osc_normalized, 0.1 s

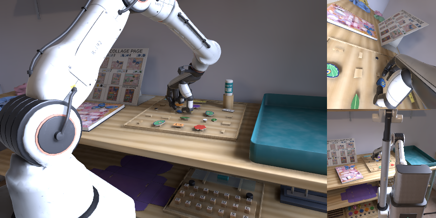R 685 180 13, 1 0 -100, 16 99 1, 21, tips 24 36 155, 24 96 157, 9 62 105, -14 57 93, -30 56 84. Base. Camera -88 -465 353, 69 66 -31, 68 -73 -4

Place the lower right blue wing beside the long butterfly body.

[0.001, 0.005, -0.010, 0.000, 0.000, 0.000, 0.69, 0.000, 0.000, 0.000, 0.000, 0.000, 0.000, 0.000, 0.000, 0.000, 0.000, 0.000, 0.000, 0.000, 0.000, 0.000, 0.000, 0.000, 0.000]
